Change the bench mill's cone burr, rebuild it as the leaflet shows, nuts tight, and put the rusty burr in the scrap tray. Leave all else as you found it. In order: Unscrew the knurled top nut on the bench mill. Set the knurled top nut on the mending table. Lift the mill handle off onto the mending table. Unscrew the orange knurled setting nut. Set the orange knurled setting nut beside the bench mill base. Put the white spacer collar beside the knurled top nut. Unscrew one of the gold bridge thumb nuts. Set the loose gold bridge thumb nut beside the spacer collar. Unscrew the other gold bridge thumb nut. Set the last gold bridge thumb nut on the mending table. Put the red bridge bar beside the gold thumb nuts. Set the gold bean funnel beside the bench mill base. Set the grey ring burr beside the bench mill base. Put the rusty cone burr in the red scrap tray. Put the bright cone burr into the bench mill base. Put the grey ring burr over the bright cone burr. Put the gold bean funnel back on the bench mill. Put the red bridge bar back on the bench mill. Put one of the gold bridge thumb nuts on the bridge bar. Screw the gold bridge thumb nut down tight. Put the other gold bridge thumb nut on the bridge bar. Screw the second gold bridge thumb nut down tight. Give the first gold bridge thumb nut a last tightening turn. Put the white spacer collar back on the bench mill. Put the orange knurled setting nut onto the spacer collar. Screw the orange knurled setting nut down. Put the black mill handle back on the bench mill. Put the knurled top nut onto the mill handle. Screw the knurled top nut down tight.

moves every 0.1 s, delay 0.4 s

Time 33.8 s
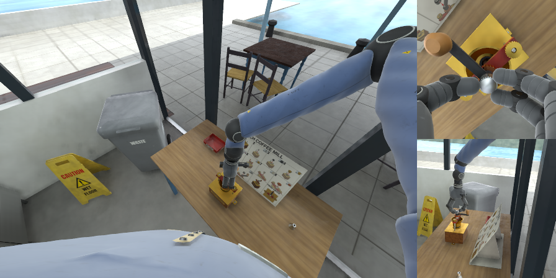C551 R525690338500600500492500400015t500480659i515517661m485517661e610539346

hold
hold
R499499500500519500500t500508497i500491496m500493497
R500499500500538500500t500508496e511511496
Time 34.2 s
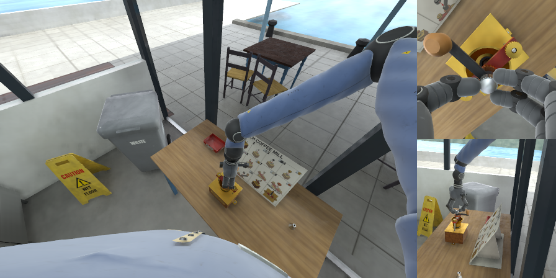C551 R525690338500600500492500400013t500481658i515517660m485516660e610539346

R500499499500547500500t500509496i500490495m500492496
R499499499500548499500t500508496
R499499499499549499500e508514497
R499499499499549500500
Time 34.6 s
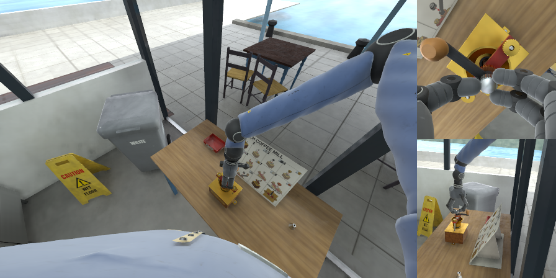C551 R525690338500600500475500403012t500482658i515517661m485516660e611540346

R499499500500549500500e509512496
R499499500500545500500
R499499500500529499500
hold
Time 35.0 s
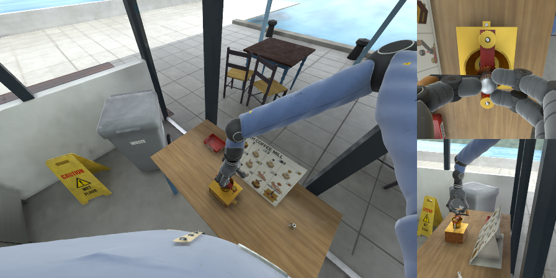C551 R525690338500600499419500442011t500483658i515515660m485516660e615546345

hold
hold
R499499499
hold
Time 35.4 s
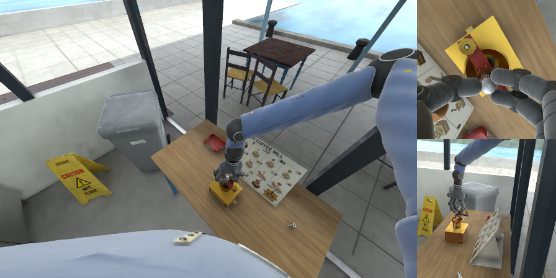C551 R525690338500600500401500489011t500483657i515514660m485517661e618550344

Rt500507497m500489495
hold
R499499500t500504498i500495497m500493497
R499499500500502500500t500501500i500499500m500499500
